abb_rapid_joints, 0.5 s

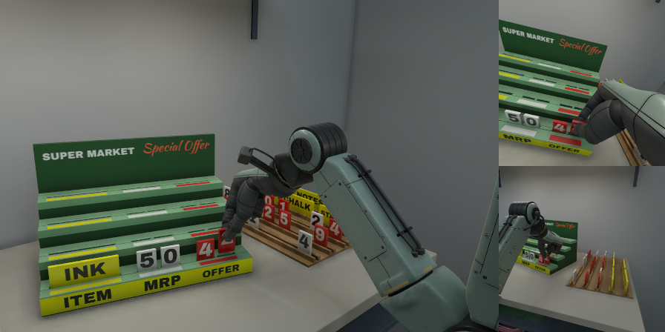R joints -21 -3 136 -2 -85 35, 506 197 90, 13 39 -91, 99 -13 9, 0, tips 19 44 148, 22 63 150, 8 54 76, -13 52 68. Torso joints 633. Base. Camera -169 424 416, 90 -35 -27, -36 -93 3
MoveAbsJ [-21.3,-3.2,135.7,-2.3,-85.2,35.2], vmax, fine, tool0;
g_MoveTo 0.0;
Set_thumb [19.4,44.2,148.4];
Set_index [22.2,63.4,150.2];
Set_middle [8.4,53.7,75.9];
Set_ring [-13.4,52.1,67.6];
Set_torso [633.0];
Set_base [0.0,0.0,0.0];

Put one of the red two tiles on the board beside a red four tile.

MoveAbsJ [-20.2,-3.7,134.7,0.1,-83.8,34.6], vmax, fine, tool0;
Set_thumb [21.5,58.4,143.7];
Set_index [25.1,47.8,144.2];
Set_middle [8.4,52.9,76.3];
Set_ring [-13.4,52.2,67.7];
Set_base [-0.1,0.0,0.0];
